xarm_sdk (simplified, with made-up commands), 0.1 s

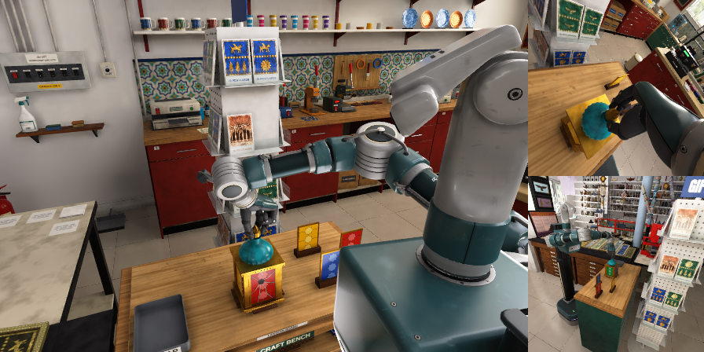R 482 180 1026, 0 0 -100, 70 -71 0, 20, tips 15 27 124, 24 63 126, 6 61 125, -10 40 60, -21 40 54. Base. Camera -198 266 1482, 91 -15 -40, -17 -99 -2
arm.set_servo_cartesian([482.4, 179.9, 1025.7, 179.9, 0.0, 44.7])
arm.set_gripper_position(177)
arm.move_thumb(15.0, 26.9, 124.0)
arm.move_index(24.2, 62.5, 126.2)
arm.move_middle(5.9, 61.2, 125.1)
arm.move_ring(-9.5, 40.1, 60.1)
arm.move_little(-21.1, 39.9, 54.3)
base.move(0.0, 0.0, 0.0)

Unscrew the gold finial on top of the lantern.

arm.set_servo_cartesian([482.3, 179.7, 1025.3, 180.0, 0.0, 73.2])
arm.set_gripper_position(46)
arm.move_thumb(16.0, 42.9, 120.0)
arm.move_index(22.2, 50.5, 122.2)
arm.move_middle(6.3, 54.5, 122.3)
arm.move_ring(-9.5, 41.1, 57.1)
arm.move_little(-21.1, 40.9, 52.3)
base.move(0.0, 0.1, 0.0)
